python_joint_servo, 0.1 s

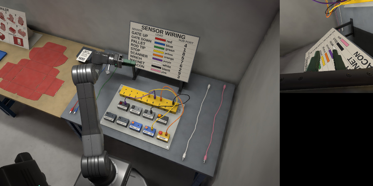R joints -25 60 66 -73 97 55, 691 44 1061, 17 -97 -16, 25 20 -95, 31. Torso joints 463. Base. Camera -119 -367 2116, 49 24 -84, 34 -94 -6
arm.servo_j([-0.443, 1.051, 1.152, -1.281, 1.693, 0.962])
arm.gripper.move(0.031)
torso.move(0.463)
base.move(0.000, 0.000, 0.000)

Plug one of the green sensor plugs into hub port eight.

arm.servo_j([-0.513, 1.099, 1.153, -1.407, 1.609, 0.582])
